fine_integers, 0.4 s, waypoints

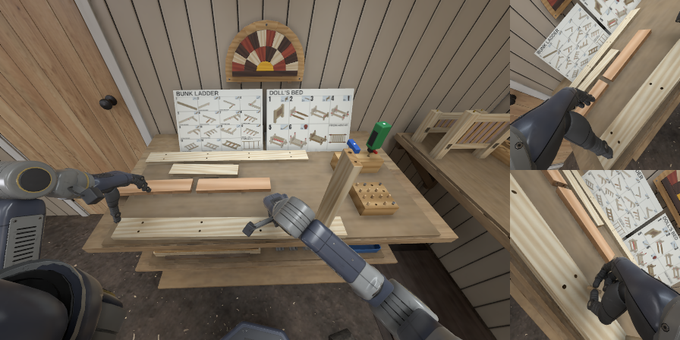R 459 15 866, 11 -12 -99, 88 48 4, 0, tips 18 36 106, 19 54 108, 6 44 66, -10 42 59, -21 41 53. L 367 423 977, 0 0 -100, -99 14 0, 96, tips 15 9 124, 21 -103 125, 4 -102 126, -12 -103 121, -28 -102 103. Base. Head 10 44. Camera 113 16 1417, 71 13 -69, 18 -98 0
45933,1497,86595,15296,25614,-688,0,1769,3606,10587,1941,5423,10770,626,4383,6600,-999,4197,5875,-2125,4077,5314,36666,42326,97733,-20551,23708,48,9600,1511,915,12397,2068,-10262,12522,412,-10194,12558,-1233,-10286,12134,-2832,-10225,10348,0,0,0,1812,7630

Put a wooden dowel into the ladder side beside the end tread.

45957,1472,88303,15299,25615,-693,0,1769,3706,10587,1973,5152,10593,625,4369,6726,-991,4108,5977,-2077,4003,5419,36674,42315,97728,-20550,23706,55,9600,1517,905,12410,2074,-10171,12518,420,-10173,12548,-1226,-10301,12116,-2830,-10231,10363,1,0,0,1812,7630
